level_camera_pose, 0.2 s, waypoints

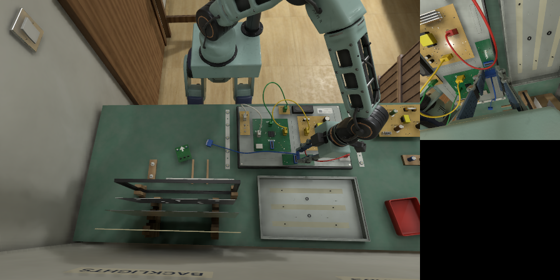R 289 773 237, -22 98 2, -1 1 -100, 29. Base. Camera 880, -5 93 36, 100 5 0
R572693309478598502499501400029 B500500500

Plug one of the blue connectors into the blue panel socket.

R574695310469595501498500400020
